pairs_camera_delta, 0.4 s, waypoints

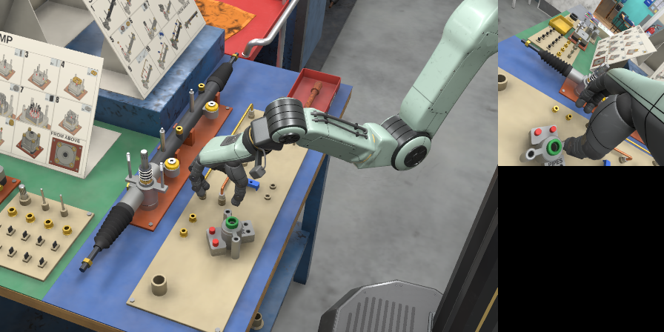R -63 57 1388, -5 73 68, -91 -32 27, 58, tips 20 17 149, 30 95 150, 8 95 149, -13 48 80. Camera 2034, 5 -73 -68

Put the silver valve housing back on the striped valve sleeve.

position x=+27 y=+39 z=+14 rotation rx=+0.1 ry=-5.9 rz=-5.7 grip=+1 thumb thumb_x=+0 thumb_y=+0 thumb_z=+0 index index_x=+0 index_y=+0 index_z=+0 ring ring_x=+0 ring_y=+0 ring_z=-1
